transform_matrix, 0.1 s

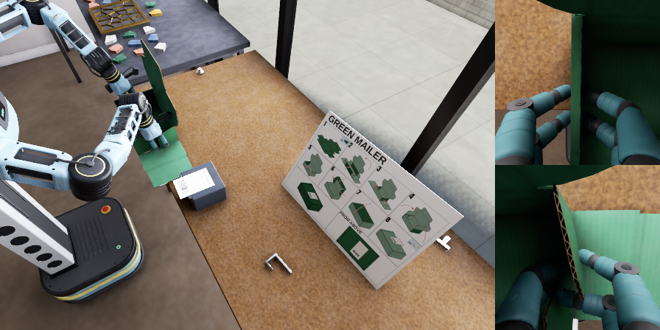R 490 -131 801, 17 1 -99, -3 -100 -2, 0, tips 18 -5 130, 19 7 129, -19 -16 106, -19 -32 132. L 479 121 834, 28 0 -96, -2 -100 0, 6, tips 19 9 129, 19 -13 128, -19 -13 129, -19 10 127. Base. Camera 398 -933 1629, 31 53 -79, 86 -51 -1
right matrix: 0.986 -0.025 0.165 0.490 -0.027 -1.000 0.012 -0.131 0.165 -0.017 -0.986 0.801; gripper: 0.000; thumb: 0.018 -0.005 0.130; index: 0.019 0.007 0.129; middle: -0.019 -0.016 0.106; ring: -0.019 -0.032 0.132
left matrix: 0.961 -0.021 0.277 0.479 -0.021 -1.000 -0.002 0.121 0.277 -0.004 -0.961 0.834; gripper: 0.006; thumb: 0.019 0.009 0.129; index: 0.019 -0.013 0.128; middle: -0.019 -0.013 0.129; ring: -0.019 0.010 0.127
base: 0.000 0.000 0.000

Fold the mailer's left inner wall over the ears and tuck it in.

right matrix: 0.988 -0.030 0.153 0.491 -0.029 -1.000 -0.006 -0.132 0.153 0.002 -0.988 0.790; thumb: 0.018 0.013 0.120; index: 0.019 -0.029 0.102; middle: -0.019 -0.021 0.101; ring: -0.019 -0.026 0.133
left matrix: 0.962 -0.018 0.272 0.480 -0.018 -1.000 -0.003 0.120 0.272 -0.002 -0.962 0.831; thumb: 0.019 0.010 0.128; index: 0.019 -0.014 0.129; middle: -0.019 -0.014 0.128; ring: -0.019 0.011 0.127
